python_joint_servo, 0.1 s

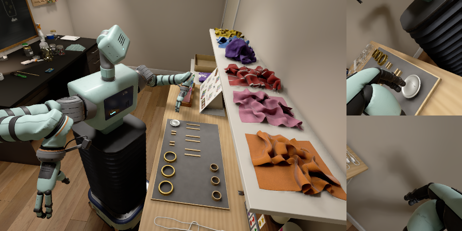R joints 113 117 -84 127 -145 125 -136, 358 -460 321, 0 0 -100, 50 -87 0, 81, tips 13 -10 103, 18 89 104, 3 90 105. L joints -27 47 45 128 144 -124 -21, 203 410 95, -1 1 -100, -31 95 1, 77, tips 12 5 105, 18 -84 105, 3 -83 106. Torso joints 254. Base. Camera 758 -533 852, -42 67 -61, 81 58 7
right.servo_j([1.965, 2.036, -1.474, 2.221, -2.538, 2.186, -2.367])
right.gripper.move(0.081)
right.move_thumb(0.013, -0.010, 0.103)
right.move_index(0.018, 0.089, 0.104)
right.move_middle(0.003, 0.090, 0.105)
left.servo_j([-0.477, 0.822, 0.779, 2.229, 2.517, -2.159, -0.363])
left.gripper.move(0.077)
left.move_thumb(0.012, 0.005, 0.105)
left.move_index(0.018, -0.084, 0.105)
left.move_middle(0.003, -0.083, 0.106)
torso.move(0.254)
base.move(0.000, 0.000, 0.000)

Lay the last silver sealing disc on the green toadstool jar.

right.servo_j([1.966, 2.036, -1.471, 2.220, -2.539, 2.189, -2.371])
left.servo_j([-0.372, 0.856, 0.607, 2.245, 2.527, -2.201, -0.417])
left.move_middle(0.003, -0.084, 0.105)
torso.move(0.253)
